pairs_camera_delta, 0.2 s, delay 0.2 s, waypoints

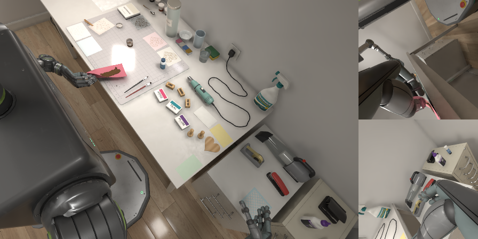R 295 344 760, 2 -79 61, 83 35 43, 114, tips 18 -13 147, 25 124 148, 5 125 149, -15 125 145, -33 123 122. L -501 -241 1133, 90 -20 38, -31 -92 25, 5, tips 18 -44 148, 25 -67 149, 4 -67 149, -15 -68 145, -33 -70 130. Camera 1752, 12 -43 -90

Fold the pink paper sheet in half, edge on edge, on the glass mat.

R: position x=+0 y=+0 z=+0 | L: position x=+1 y=-2 z=+1 rotation rx=-11.1 ry=+0.1 rz=-3.8 grip=+1 thumb thumb_x=+0 thumb_y=-1 thumb_z=-1 index index_x=+0 index_y=+0 index_z=+0 middle middle_x=+0 middle_y=+0 middle_z=+0 ring ring_x=+0 ring_y=+0 ring_z=+0 little little_x=+0 little_y=+0 little_z=+0
